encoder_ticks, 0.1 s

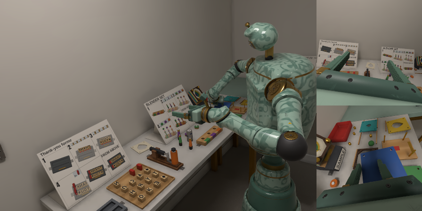R joints 20 81 -53 117 88 -135 21, 242 -561 91, -25 -72 -65, -95 33 0, 47. L joints 44 78 -46 138 17 -24 -111, 466 193 374, 79 -60 -7, -61 -79 -11, 110. Torso joints 411. Base. Camera 393 1269 837, 16 -92 -37, -98 -12 -12
2277,2972,1448,3378,3054,515,2282,47,2550,2931,1521,3620,2237,1778,780,110,411,0,0,2048

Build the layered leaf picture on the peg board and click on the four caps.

2292,2968,1454,3326,3149,485,2343,45,2550,2931,1521,3620,2237,1778,780,110,411,0,0,2048
